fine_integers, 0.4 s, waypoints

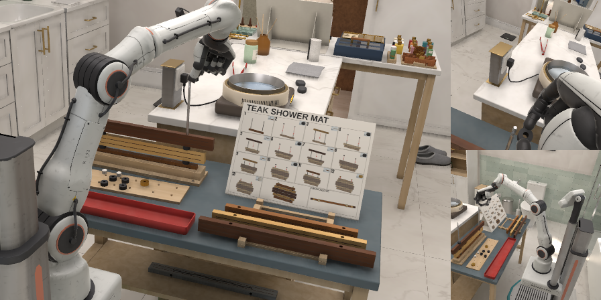R 688 -107 344, -1 34 -94, 100 2 -1, 7, tips 24 46 154, 26 84 156, 9 64 89, -14 60 80, -31 60 72. Base. Camera -881 -625 856, 88 23 -41, 28 -96 7
68765,-10733,34430,-20134,-20502,-3412,715,2447,4575,15421,2571,8430,15624,931,6411,8937,-1396,6013,7956,-3116,5985,7236,0,0,0

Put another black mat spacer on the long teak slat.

70211,-10630,34268,-20236,-20452,-3477,0,2530,5147,15218,2633,7946,15414,932,6354,8968,-1415,6047,7946,-3042,5941,7267,-17,6,-1
